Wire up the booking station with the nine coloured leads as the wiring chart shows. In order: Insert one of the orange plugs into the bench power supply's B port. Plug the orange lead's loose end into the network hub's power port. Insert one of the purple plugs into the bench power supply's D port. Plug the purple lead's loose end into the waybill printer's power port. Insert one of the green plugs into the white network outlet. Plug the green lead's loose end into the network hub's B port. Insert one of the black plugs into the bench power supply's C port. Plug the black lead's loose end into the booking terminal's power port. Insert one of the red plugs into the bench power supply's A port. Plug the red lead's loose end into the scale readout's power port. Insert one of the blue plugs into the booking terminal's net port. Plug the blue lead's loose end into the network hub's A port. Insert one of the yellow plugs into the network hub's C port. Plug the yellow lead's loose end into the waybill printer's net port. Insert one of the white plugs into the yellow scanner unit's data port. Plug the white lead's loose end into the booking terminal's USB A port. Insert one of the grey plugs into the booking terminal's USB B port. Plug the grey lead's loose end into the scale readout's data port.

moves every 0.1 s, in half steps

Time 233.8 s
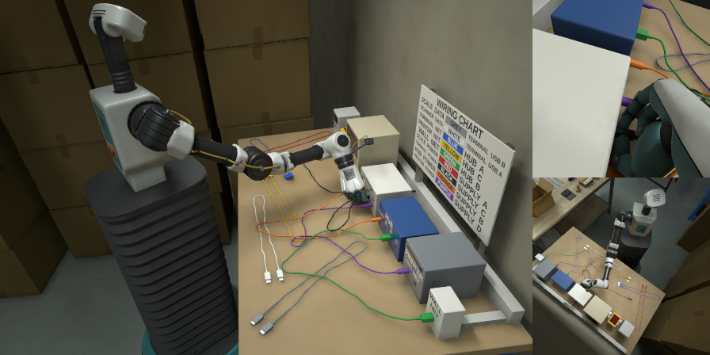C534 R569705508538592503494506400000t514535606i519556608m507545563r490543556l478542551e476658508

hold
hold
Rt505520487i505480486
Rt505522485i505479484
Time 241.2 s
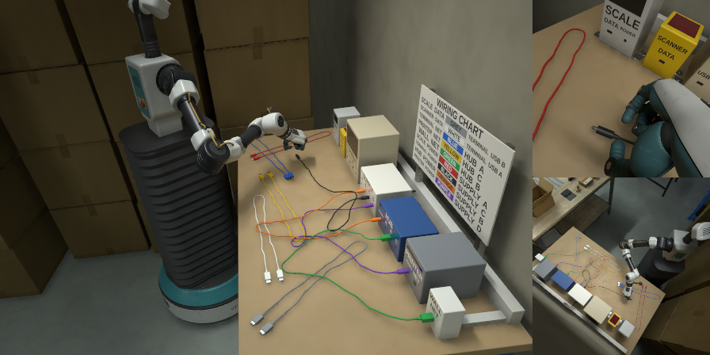C534 R512698603490594534596500528012t517528607i517567608m507544574r490540566l479539559e440652517

R498496497
hold
hold
hold
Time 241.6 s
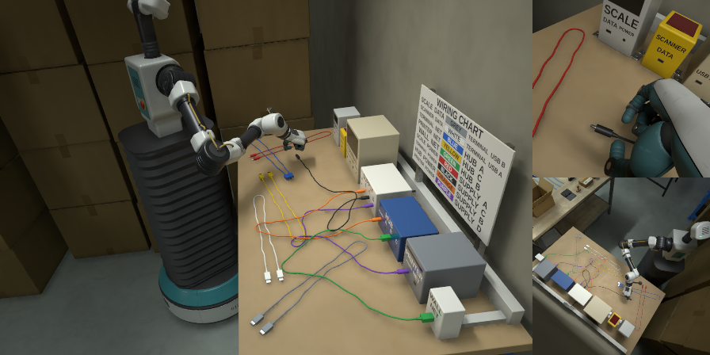C534 R512698601490593534596500528012t517528607i517567608m507544574r490540566l479539559e440653517

hold
hold
hold
hold
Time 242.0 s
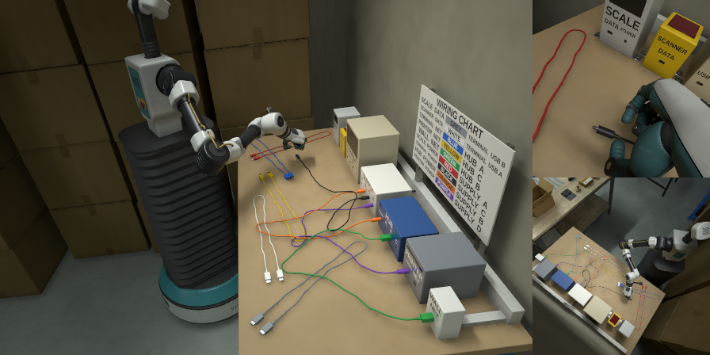C534 R512698602490594534596500528012t517528607i517567608m507544574r490540566l479539559e440653517

R510506503
R519514505
R526518507
R523516507500500500500
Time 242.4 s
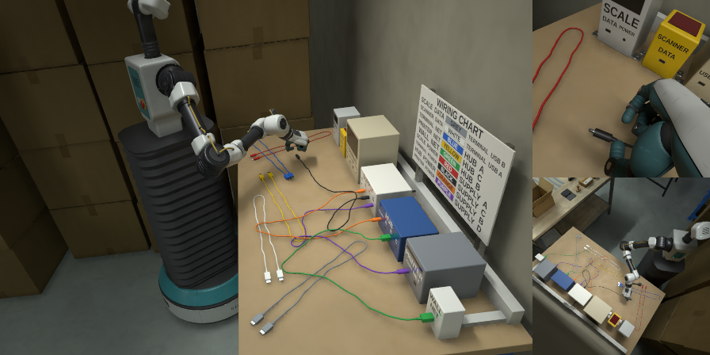C534 R515700602490593534596500528012t517528607i517567608m507544574r490540566l479539559e439660522

R514510504
hold
hold
hold
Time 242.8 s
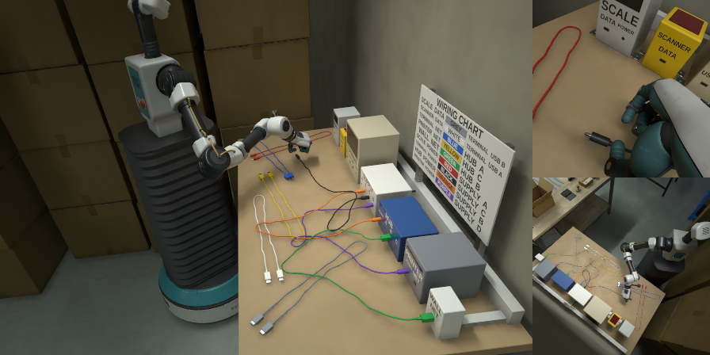C534 R517702602490593534596500528012t517528607i517567608m507544574r490540566l479539559e439662524

R496524514
R491548525500498500500
R490558526
R494548518
